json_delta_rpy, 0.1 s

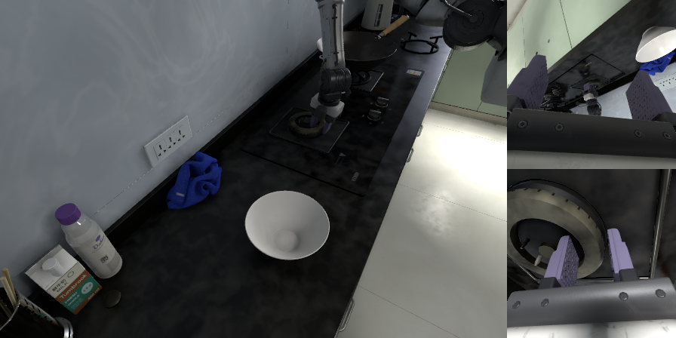R 96 -536 39, -1 -15 -99, 9 99 -15, 37. L 450 -16 266, -6 -45 -89, 63 -71 32, 94. Base. Camera 901 -256 630, -59 -42 -69, -54 84 -5

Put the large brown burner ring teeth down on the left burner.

{"right": {"grip": 0.55}}
